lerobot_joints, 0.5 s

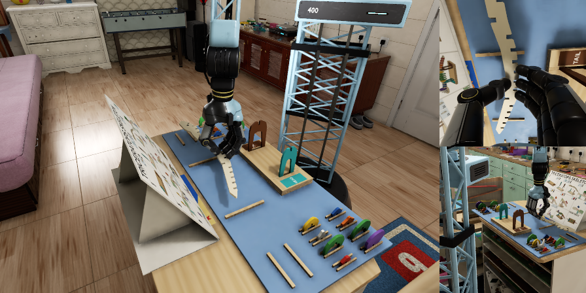R joints 28 61 12 107 -45 17 -117, 641 -189 869, 2 -2 -100, -75 66 -3, 7, tips 0 -15 172, 30 14 176, 0 16 176, -30 16 176. Torso joints 728. Base. Camera 1263 129 1348, -74 -38 -56, -46 89 -1
{"j1.pos": 27.9, "j2.pos": 60.7, "j3.pos": 12.5, "j4.pos": 106.6, "j5.pos": -44.9, "j6.pos": 16.5, "j7.pos": -116.9, "grip.pos": 5, "thumb_x.pos": 0.0, "thumb_y.pos": -15.1, "thumb_z.pos": 172.1, "index_x.pos": 30.3, "index_y.pos": 13.8, "index_z.pos": 176.4, "middle_x.pos": 0.0, "middle_y.pos": 15.6, "middle_z.pos": 176.3, "ring_x.pos": -30.3, "ring_y.pos": 15.7, "ring_z.pos": 176.0, "t1.pos": 728.4, "forward.pos": 0.0, "left.pos": 0.0, "turn_left.pos": 0.0}

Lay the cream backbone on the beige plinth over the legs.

{"j1.pos": 15.4, "j2.pos": 51.5, "j3.pos": 2.1, "j4.pos": 113.8, "j5.pos": -37.3, "j6.pos": 11.8, "j7.pos": -96.1, "grip.pos": 0, "thumb_x.pos": 0.0, "thumb_y.pos": -1.2, "thumb_z.pos": 164.9, "index_x.pos": 30.3, "index_y.pos": 6.6, "index_z.pos": 173.2, "middle_x.pos": 0.0, "middle_y.pos": 8.7, "middle_z.pos": 173.5, "ring_x.pos": -30.3, "ring_y.pos": 7.1, "ring_z.pos": 172.8, "t1.pos": 728.3, "forward.pos": -0.1, "left.pos": 0.0, "turn_left.pos": 0.0}
